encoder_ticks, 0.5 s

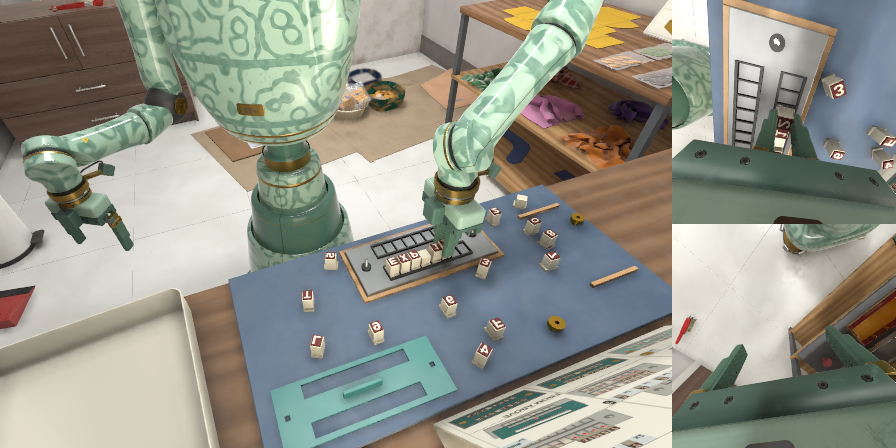R joints 6 -1 12 101 134 127 123, 366 -303 2, 0 0 -100, 0 100 0, 110. L joints 55 79 -93 113 -134 65 148, 308 407 55, 0 0 -100, 84 54 0, 19. Torso joints 374. Base. Camera 829 348 585, -70 -19 -69, -22 97 -5
2112,2037,2185,3199,3574,3488,3447,110,2677,2949,993,3333,518,2784,3728,19,374,0,0,2048

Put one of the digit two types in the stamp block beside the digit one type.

2113,2037,2184,3199,3574,3488,3447,110,2676,2946,994,3329,520,2784,3726,11,374,0,0,2048
